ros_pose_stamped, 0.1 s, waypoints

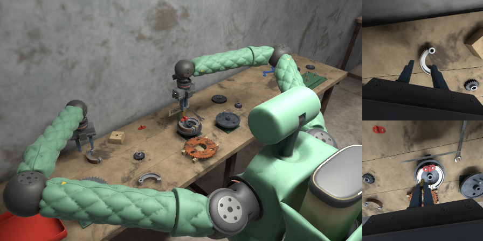R 665 -55 989, 1 0 -100, 13 -99 0, 6. L 782 417 893, -1 0 -100, -26 -96 0, 44. Camera -269 660 1777, 64 -48 -59, -60 -80 0
right_pose: {position: {x: 0.6646, y: -0.0554, z: 0.9891}, orientation: {x: -0.998, y: -0.065, z: -0.003, w: 0.001}}
right_gripper: {position: 0.0059}
left_pose: {position: {x: 0.7823, y: 0.4174, z: 0.8926}, orientation: {x: 0.991, y: -0.133, z: -0.003, w: 0.001}}
left_gripper: {position: 0.0436}

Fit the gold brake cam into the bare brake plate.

right_pose: {position: {x: 0.6367, y: -0.1084, z: 0.9870}, orientation: {x: -0.996, y: -0.087, z: -0.001, w: 0.000}}
right_gripper: {position: 0.0004}
left_pose: {position: {x: 0.7837, y: 0.4160, z: 0.8901}, orientation: {x: 0.991, y: -0.132, z: -0.001, w: 0.001}}
